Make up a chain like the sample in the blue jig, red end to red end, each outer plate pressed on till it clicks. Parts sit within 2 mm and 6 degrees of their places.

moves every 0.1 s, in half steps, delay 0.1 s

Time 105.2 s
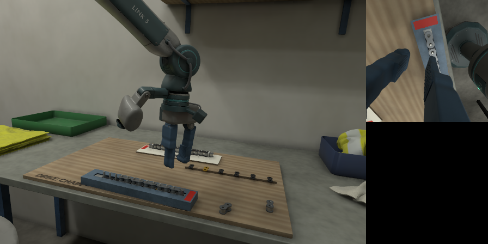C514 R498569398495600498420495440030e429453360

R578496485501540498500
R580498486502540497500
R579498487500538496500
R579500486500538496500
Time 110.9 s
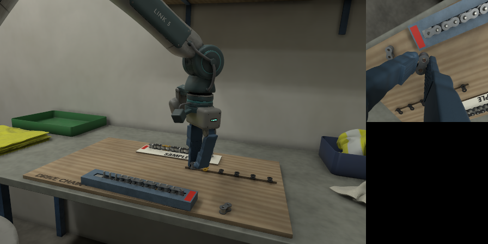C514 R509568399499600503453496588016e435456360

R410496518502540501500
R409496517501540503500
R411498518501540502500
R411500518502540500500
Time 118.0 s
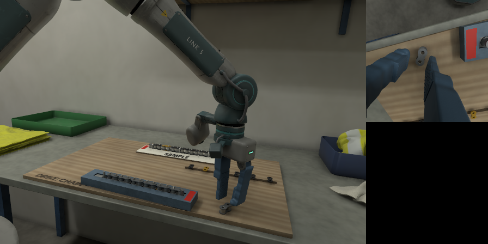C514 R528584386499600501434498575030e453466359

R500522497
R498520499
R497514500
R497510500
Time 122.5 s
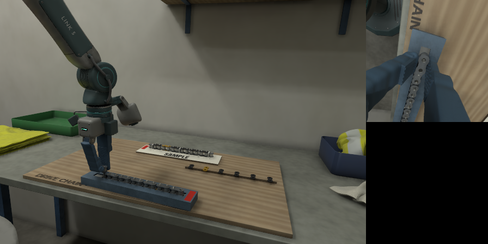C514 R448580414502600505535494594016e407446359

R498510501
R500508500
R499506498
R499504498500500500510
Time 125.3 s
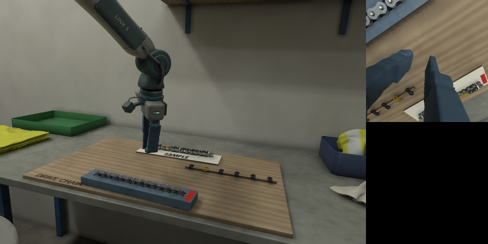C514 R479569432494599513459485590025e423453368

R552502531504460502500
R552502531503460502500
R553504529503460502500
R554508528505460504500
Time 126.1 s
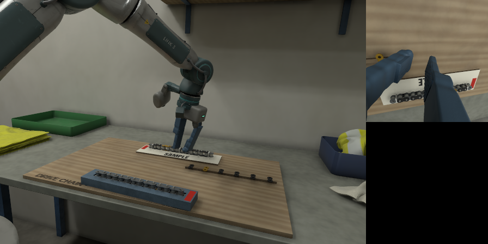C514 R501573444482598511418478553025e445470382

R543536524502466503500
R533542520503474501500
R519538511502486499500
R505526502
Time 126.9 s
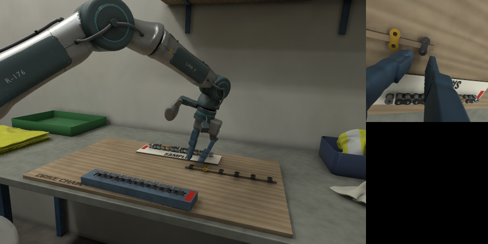C514 R511584450477597507408475530025e456486390

R497496497
R497500497500500500493
R494508496500498500500
R492516497
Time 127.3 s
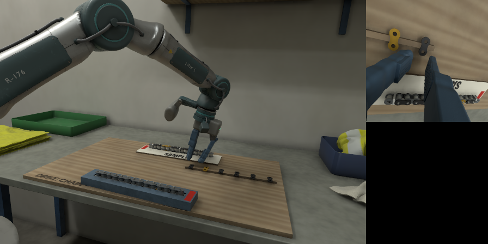C514 R511584450477597507408476530025e456486390

R493518499
R497516499
R497514499
R499512498
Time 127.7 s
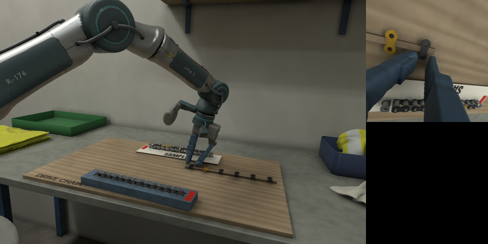C514 R510588450477597507407476529018e456487391

R497508499
hold
R497500497500500500493
hold
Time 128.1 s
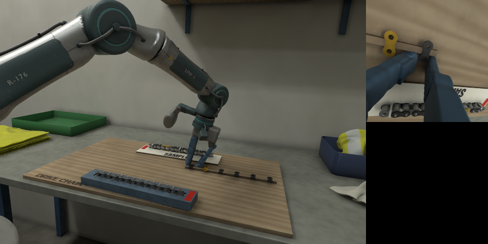C514 R510590450477597507407476529018e457488391

hold
hold
R497500497500500500496
hold
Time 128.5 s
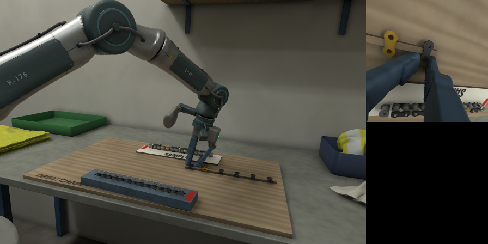C514 R510590450477597507407476529014e457488391

hold
R497486497
R496470495500502500500
R487446490500510500500
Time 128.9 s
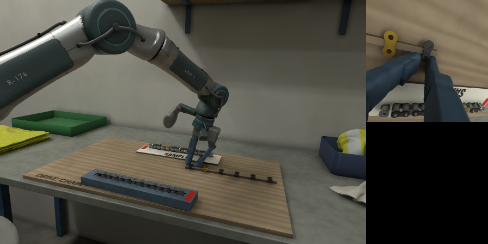C514 R510590450477597507407476529013e457488391

R475434482500520500500
R464436472500530500500
R456448466500536500500
R452462465500540500500
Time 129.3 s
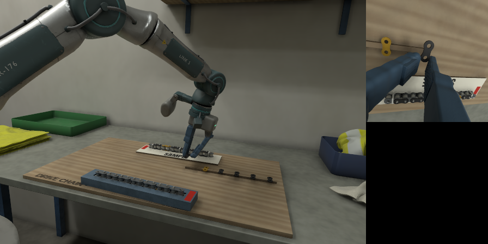C514 R506579447478597510412476540013e451478386

R452470465500540500500
R452478464501540502500
R452480462501540501500
R451484464500540500500
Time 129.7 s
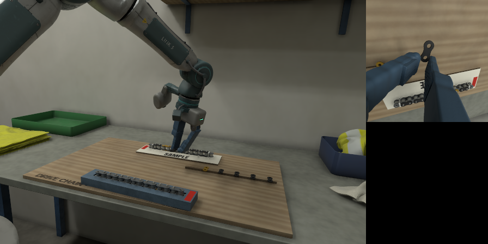C514 R497573440482597516427476563013e442466378

R451486465500540500500
R451488465500540500500
R454490465500540500500
R453492465500540500500
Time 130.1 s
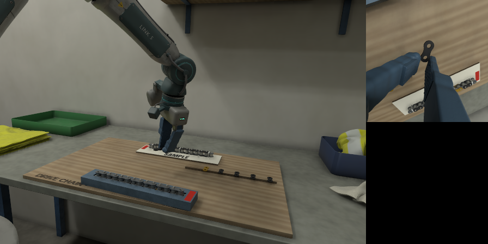C514 R488571433487597521448475581013e432457370

R452494464500540500500
R453496465500540500500
R451498464500540500500
R452500464500540500500
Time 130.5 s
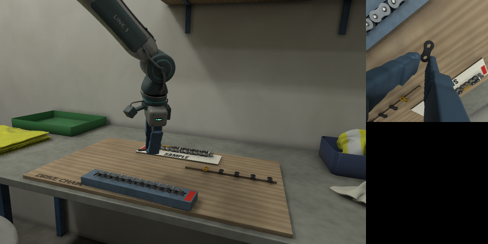C514 R479570426494597524473475593013e422451363

R452500464500540500500
R453502464500540500500
R455506463500538500500
R454510464498538500500
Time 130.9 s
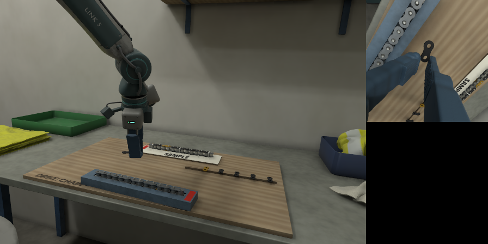C514 R469570419501597525500475597013e412447356

R453516465498540500500
R457524467500536500500
R464532472500530500500
R476532483500518500500
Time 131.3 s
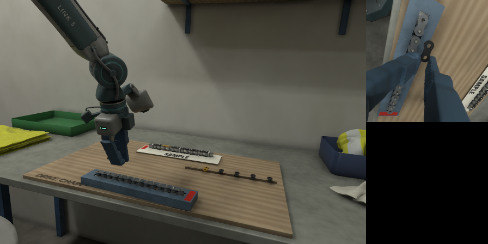C514 R461574413507597524526475593013e405445351

R490526493500508500500
R496514497
hold
hold
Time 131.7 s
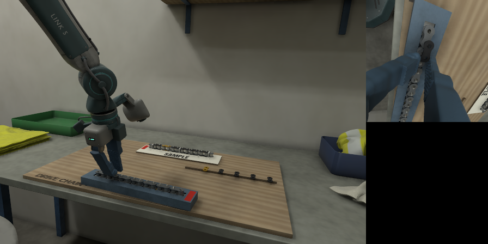C514 R458580411509597523534475591013e406445353

hold
R498502501503498501500
R500508500508496503500
R499510498
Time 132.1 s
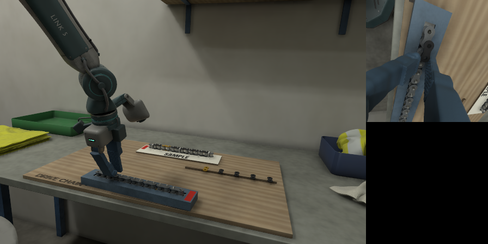C514 R458580411509597524533474591013e406445353

R499508498
R497504499
R497504499500500500510
R499500498500500500507
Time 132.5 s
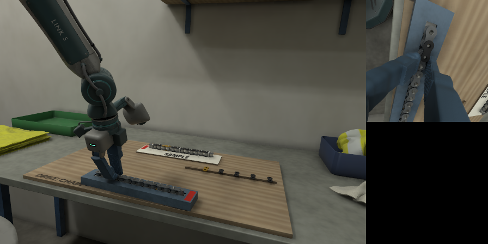C514 R458582411508596527533472590013e408445354

hold
hold
hold
hold
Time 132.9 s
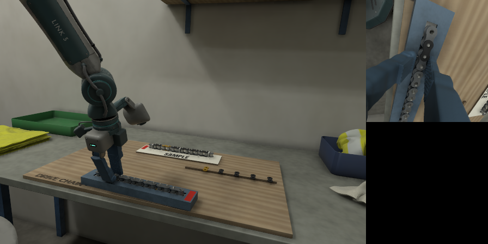C514 R458582411507596526533473590020e408446354

hold
R497494499
R497490499
hold
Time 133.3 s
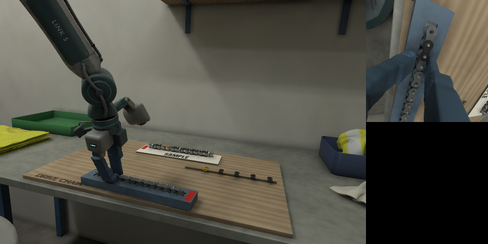C514 R458582411507596527533473590020e408446354

hold
hold
R499488498498502496500
R498480496497502493500
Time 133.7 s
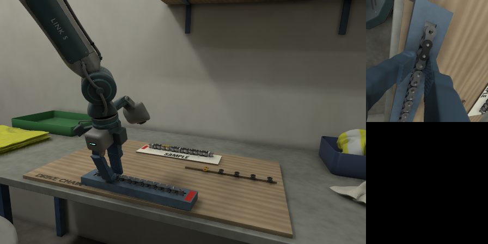C514 R458581411508596526533473590020e408445353

R493476495492504484500
R492478493489508477500
R490484494486510471500
R488492490487510471500
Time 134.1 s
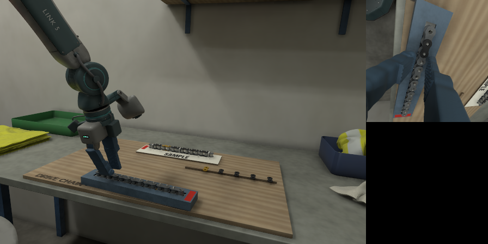C514 R457577410520596520533474591020e402444350

R489502492489508476500
R493506495494506485500
R495512496
R498512497501500497500
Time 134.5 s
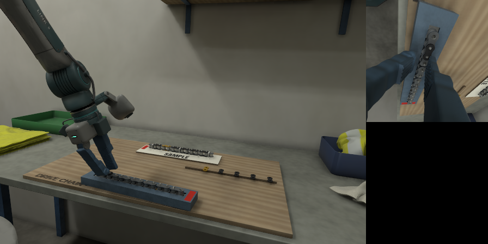C514 R455579409534593512534476591020e399444351

R499510498
R499508498500500500500
R499512498
R499514498
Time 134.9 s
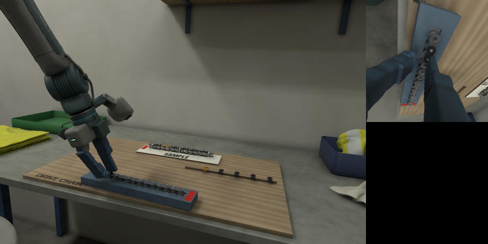C514 R455579409534593513533475591020e400444352

R499514498
R499514498
hold
hold
R500500500
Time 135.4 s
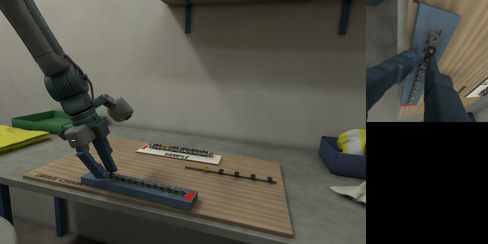C514 R455580409535593513534475591020e400444352

R504484502498502501504
R523466507499512503500
R543452509502524503500
R562456512503534505500
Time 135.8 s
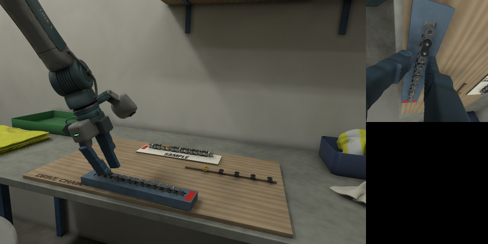C514 R459574411534594510541475588024e400444351

R573466517503538505500
R578478519504540505500
R576484520504540504500
R576488519504540504500
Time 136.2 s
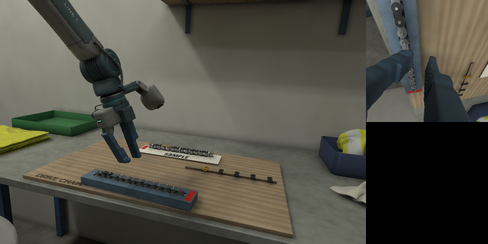C514 R472570414532595505562476575024e405445355

R576490518506540505500
R575492519508540503500
R576494518506540501500
R576496519506540501500
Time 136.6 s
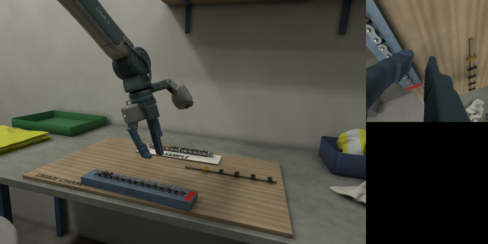C514 R488569418529596500581476553024e414449363

R575498519506540501500
R574500519508540501500
R573502520508540500500
R576506519508540502500
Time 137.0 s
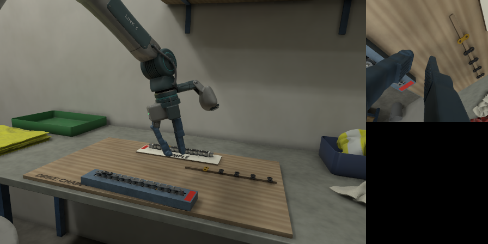C514 R504569422526596496593476527024e425454370

R576508519506540501500
R575512518506540498500
R574516519508540498500
R574522519508540497500
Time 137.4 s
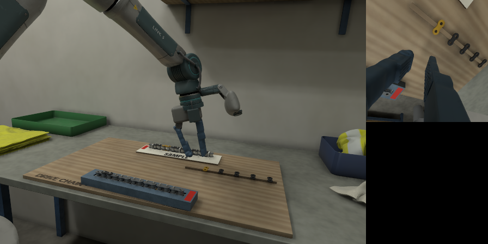C514 R519572426524597493597476499024e437462376

R574528518508538497500
R559538515505530497500
R543544510505522496500
R523538504503512497500
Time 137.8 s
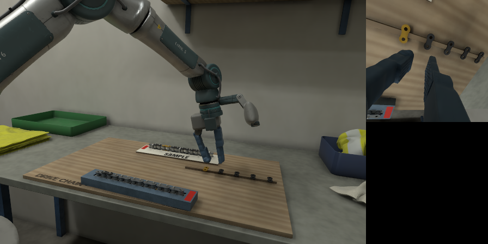C514 R534580430522597492593476473024e450475383

R509526501
R500512500502500499500
R497502499
hold
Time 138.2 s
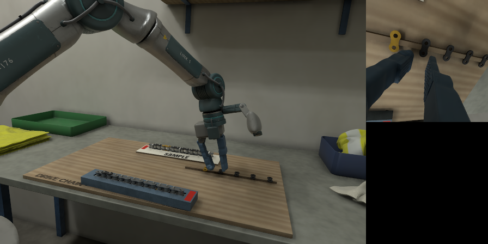C514 R535584430523597492592476470024e452478384

hold
hold
R501504497500500500494
R503512497500498500500
R503518497
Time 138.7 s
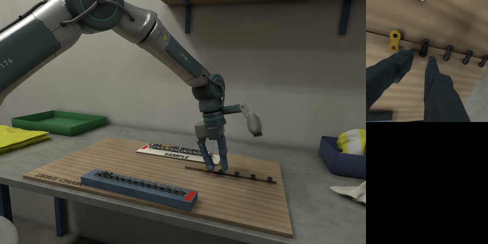C514 R536585430523597493592476470023e452478384

R501518497
R499516498
R499514498
R497508499
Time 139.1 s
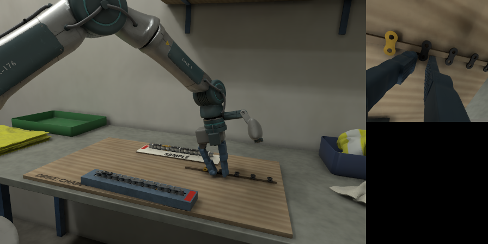C514 R536589430523597493593476471018e453480385

R497506499
hold
hold
R500500500499500498493
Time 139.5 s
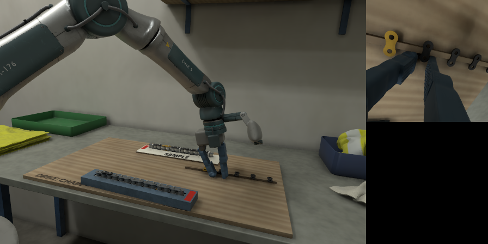C514 R536590430523597493593476471018e454480385

hold
hold
R498498501500502500496
hold
